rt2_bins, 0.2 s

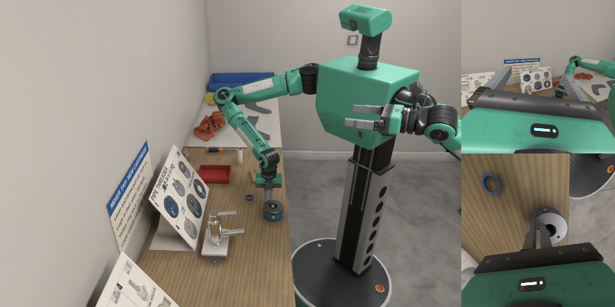R 414 -159 931, -1 0 -100, -73 68 1, 10. L 482 242 1491, 42 -91 -7, -91 -41 -7, 110. Base. Camera 1274 736 1899, -51 -69 -51, -79 61 -4

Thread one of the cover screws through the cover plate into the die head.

0 128 128 125 128 128 128 255 128 128 128 128 128 128 0 128 128 128
